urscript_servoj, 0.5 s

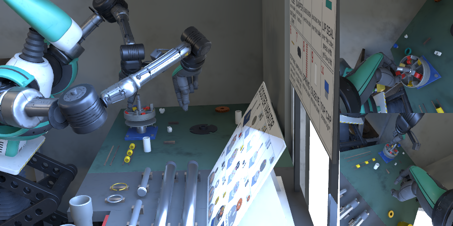R joints 113 35 -69 69 120 -99 -67, 585 -125 173, 0 0 -100, -35 94 0, 7, tips 15 30 124, 15 62 125, 6 43 74, -10 40 66, -21 39 59. L joints 153 18 -119 110 129 -108 158, 396 102 113, -28 1 -96, -1 -100 0, 2, tips 16 -34 124, 16 -58 125, 6 -45 63, -10 -43 56, -22 -42 51. Torso joints 94. Base. Camera 688 -1533 626, -10 94 -32, 99 8 -7
servoj([1.9699, 0.6023, -1.2081, 1.2021, 2.1001, -1.7323, -1.1655]) # right
rq_move(235) # right
set_thumb([0.015, 0.030, 0.124]) # right
set_index([0.015, 0.062, 0.125]) # right
set_middle([0.006, 0.043, 0.074]) # right
set_ring([-0.010, 0.040, 0.066]) # right
set_little([-0.021, 0.039, 0.059]) # right
servoj([2.6766, 0.3159, -2.0765, 1.9232, 2.2557, -1.8799, 2.7524]) # left
rq_move(250) # left
set_thumb([0.016, -0.034, 0.124]) # left
set_index([0.016, -0.058, 0.125]) # left
set_middle([0.006, -0.045, 0.063]) # left
set_ring([-0.010, -0.043, 0.056]) # left
set_little([-0.022, -0.042, 0.051]) # left
set_torso([0.094])
set_base([0.000, 0.000, 0.0000])

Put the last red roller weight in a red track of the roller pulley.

servoj([1.9736, 0.6030, -1.2064, 1.2039, 2.1011, -1.7340, -1.1626]) # right
servoj([2.6649, 0.2952, -2.1029, 1.9266, 2.2450, -1.8409, 2.7563]) # left
rq_move(255) # left
set_thumb([0.017, -0.046, 0.121]) # left
set_index([0.018, -0.048, 0.122]) # left
set_ring([-0.011, -0.042, 0.056]) # left
set_torso([0.093])
set_base([0.000, 0.000, -0.0001])
